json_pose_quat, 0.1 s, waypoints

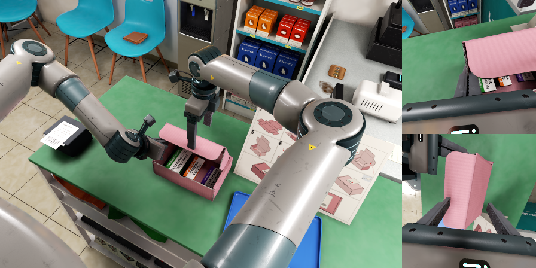R 625 -16 219, 0 1 -100, 100 2 0, 100. L 608 110 114, 73 0 -69, -2 -100 -2, 2. Base. Camera 83 -266 888, 60 27 -75, 47 -88 6
{"right": {"position": [0.625, -0.016, 0.219], "rotation": [0.003, -0.699, -0.715, -0.001], "gripper": 0.100}, "left": {"position": [0.608, 0.110, 0.114], "rotation": [0.006, -0.919, 0.013, -0.395], "gripper": 0.002}, "base": [0.000, 0.000, 0.000]}

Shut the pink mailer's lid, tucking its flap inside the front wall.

{"right": {"position": [0.629, -0.016, 0.196], "rotation": [0.000, -0.699, -0.715, -0.003]}, "left": {"position": [0.609, 0.109, 0.114], "rotation": [0.006, -0.921, 0.012, -0.389], "gripper": 0.000}, "base": [0.000, -0.001, 0.000]}
